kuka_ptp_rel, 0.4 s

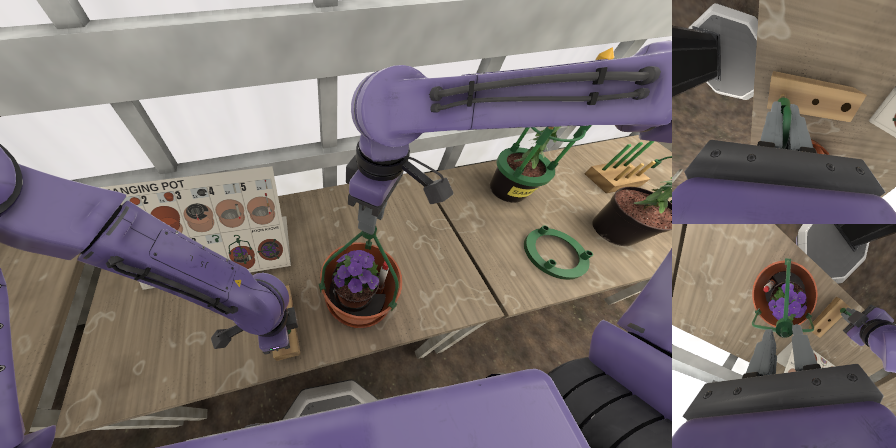R joints 143 39 57 120 -27 -91 41, 396 -123 362, 0 -1 -100, -77 64 -1, 26. L joints 122 10 38 132 -81 -43 33, 296 81 109, 1 0 -100, 100 8 1, 11. Torso joints 756. Base. Head -10 54. Camera 123 -12 742, 58 -10 -81, -17 -99 0

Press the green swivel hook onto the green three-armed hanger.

R: PTP_REL {A1 0.82, A2 8.69, A3 -4.07, A4 -4.24, A5 -0.72, A6 -7.71, A7 -6.96}
L: PTP_REL {A1 5.04, A2 1.20, A3 11.69, A4 -5.47, A5 22.24, A6 -11.60, A7 -8.32}
L: GRIP(0.0)
